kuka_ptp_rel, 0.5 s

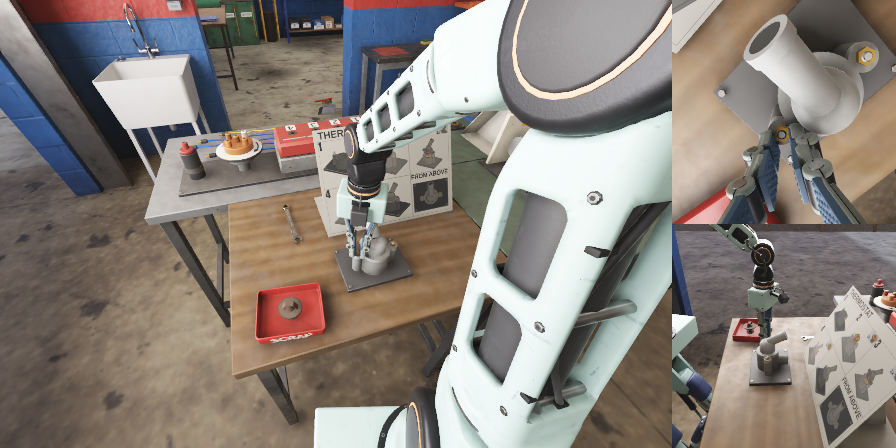R joints 10 13 22 119 -6 49 30, 417 73 958, 0 0 -100, -23 -97 0, 12. Torso joints 321. Base. Camera 1 134 1460, 71 -1 -71, -2 -100 0

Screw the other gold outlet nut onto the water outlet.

PTP_REL {A1 -7.77, A2 0.19, A3 -8.00, A4 -0.91, A5 2.17, A6 0.18, A7 48.69}
GRIP(0.4)
